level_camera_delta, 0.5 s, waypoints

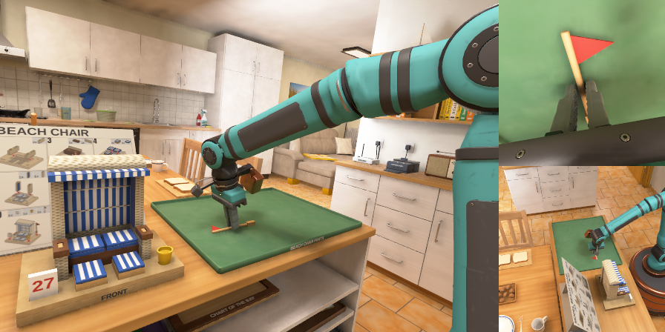R -21 313 738, 20 97 16, -61 0 79, 12. Base. Camera 1136, 2 18 98, 100 -9 0

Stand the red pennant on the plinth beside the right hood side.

R500471500521500474500
